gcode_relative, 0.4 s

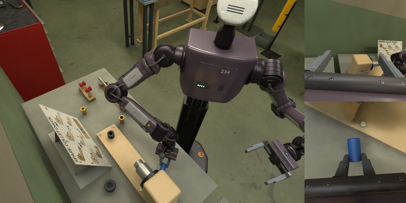R 353 -128 870, 32 0 -95, -13 -99 -5, 28. L 438 200 1237, 53 -84 -11, -83 -54 11, 110. Base. Camera 814 -148 1928, -64 -10 -77, -22 98 5

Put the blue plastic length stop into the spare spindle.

T1 G91 G1 X-28.4 Y-50.7 Z32.3 A7.0 B1.4 C14.9 S0.1
T2 G91 G1 X-0.3 Y-1.2 Z0.3
